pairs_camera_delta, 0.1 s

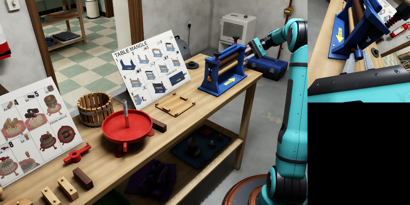R 511 -263 1572, -87 49 2, -49 -87 -1, 25. Base. Camera 765, -4 -83 -55

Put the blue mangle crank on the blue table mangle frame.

position x=-5 y=+2 z=-4 grip=-25 | base forward=+0 left=+0 turn_left=+0.0
